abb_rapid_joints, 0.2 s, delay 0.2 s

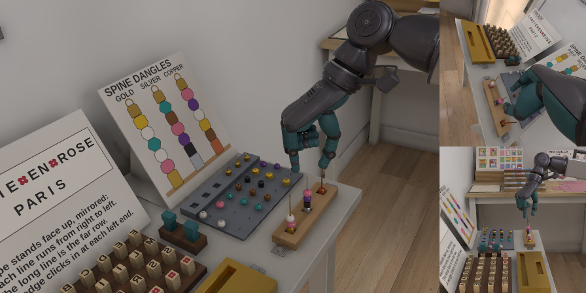R joints -15 99 90 29 -78 -47, 615 251 914, -9 1 -100, 46 89 -3, 13, tips 15 25 122, 15 71 123, 6 35 84, -8 31 77, -18 32 69. Torso joints 528. Base. Camera 186 635 1300, 76 -39 -51, -51 -85 -11
MoveAbsJ [-14.7,98.9,90.1,28.7,-77.9,-47.0], vmax, fine, tool0;
g_MoveTo 12.7;
Set_thumb [14.7,25.3,122.0];
Set_index [15.0,71.0,123.1];
Set_middle [6.1,35.0,83.9];
Set_ring [-8.3,31.0,77.0];
Set_little [-18.1,31.7,69.1];
Set_torso [528.0];
Set_base [0.0,0.0,0.0];

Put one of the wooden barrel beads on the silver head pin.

MoveAbsJ [-14.9,98.6,102.9,28.7,-77.7,-46.8], vmax, fine, tool0;
g_MoveTo 9.0;
Set_thumb [14.7,29.1,122.0];
Set_index [15.1,65.2,123.1];
Set_middle [6.2,36.0,86.5];
Set_ring [-8.4,31.3,77.6];
Set_little [-17.9,31.9,70.0];
Set_base [0.0,-0.1,0.0];
